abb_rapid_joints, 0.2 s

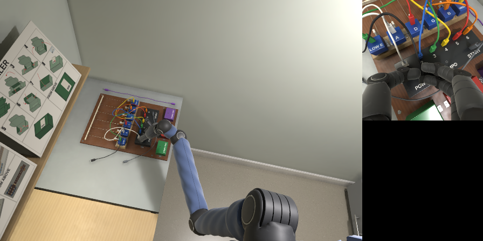R joints 10 6 63 95 -41 -76 101, 557 -816 59, 41 -26 -87, -55 -84 0, 2, tips 0 -15 158, 15 6 160, -15 13 160. Torso joints 935. Base. Camera 391 41 1557, -1 -56 -83, -98 -16 12
MoveAbsJ [9.9,6.2,63.4,95.0,-41.0,-76.4,100.8], vmax, fine, tool0;
g_MoveTo 2.1;
Set_thumb [0.0,-15.4,158.0];
Set_index [15.2,5.8,159.7];
Set_middle [-15.2,12.7,160.0];
Set_torso [934.6];
Set_base [0.0,0.0,0.0];

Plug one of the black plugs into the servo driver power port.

MoveAbsJ [10.6,4.2,69.4,96.0,-49.8,-68.3,98.0], vmax, fine, tool0;
g_MoveTo 0.0;
Set_thumb [0.0,-8.1,154.2];
Set_index [15.2,0.1,156.8];
Set_middle [-15.2,5.7,157.0];
Set_base [0.0,-0.1,0.0];
